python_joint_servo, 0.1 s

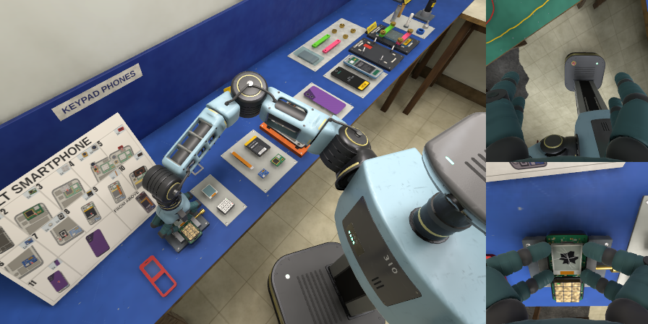R joints 108 50 -115 93 -79 78 9, 513 -265 827, 1 0 -100, -87 -50 0, 31, tips 19 -23 109, 19 23 109, -19 23 109, -19 -24 109. L joints 158 44 -118 101 -41 105 -39, 363 194 1124, 0 0 -100, 0 -100 0, 112, tips 19 66 131, 19 -66 131, -19 -66 131, -19 66 131. Torso joints 565. Base. Camera 434 82 1600, -17 -53 -83, -96 28 2
right.servo_j([1.892, 0.877, -2.013, 1.620, -1.382, 1.369, 0.161])
right.gripper.move(0.031)
right.move_thumb(0.019, -0.023, 0.109)
right.move_index(0.019, 0.023, 0.109)
right.move_middle(-0.019, 0.023, 0.109)
right.move_ring(-0.019, -0.024, 0.109)
left.servo_j([2.752, 0.763, -2.065, 1.756, -0.720, 1.825, -0.679])
left.gripper.move(0.112)
left.move_thumb(0.019, 0.066, 0.131)
left.move_index(0.019, -0.066, 0.131)
left.move_middle(-0.019, -0.066, 0.131)
left.move_ring(-0.019, 0.066, 0.131)
torso.move(0.565)
base.move(0.000, 0.000, 0.000)

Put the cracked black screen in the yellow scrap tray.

right.gripper.move(0.022)
right.move_thumb(0.019, -0.019, 0.109)
right.move_index(0.019, 0.019, 0.110)
right.move_middle(-0.019, 0.018, 0.109)
right.move_ring(-0.019, -0.018, 0.109)
